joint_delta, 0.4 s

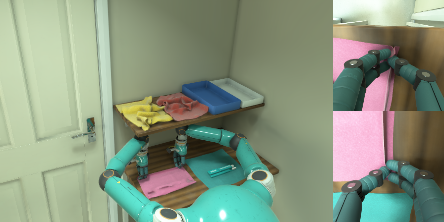R joints 111 55 -63 86 89 -98 59, 584 -142 17, 0 1 -100, 100 -5 0, 0, tips 0 -6 146, 12 5 147, -12 6 147. L joints 115 46 -66 78 -92 97 55, 597 86 18, 1 0 -100, 100 -5 1, 0, tips 0 7 146, 12 -4 147, -12 -4 147. Torso joints 309. Base. Camera -562 653 1069, 76 -46 -46, -50 -86 4

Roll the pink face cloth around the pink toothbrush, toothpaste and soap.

R493537504600452531557501t500509496i500492497m500493497 L498547491613457454563500t500489496i500508496m500509496 B500500500
